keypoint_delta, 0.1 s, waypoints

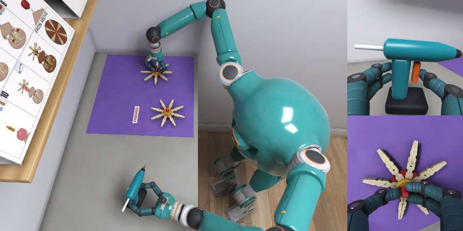R -101 1039 1013, -1 100 1, -83 -1 55, 9, tips 0 -15 130, 12 9 130, -12 12 131. L -145 951 313, -92 8 38, 38 1 92, 46, tips 0 32 146, 12 -30 146, -12 -31 147. Base. Camera 1067, -1 82 57, 100 1 0

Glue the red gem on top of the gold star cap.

R500505500496500502504500497t500502499i500499499m500497498 L500501501494498483507499513t500494499i500505499m500505499 B500500500
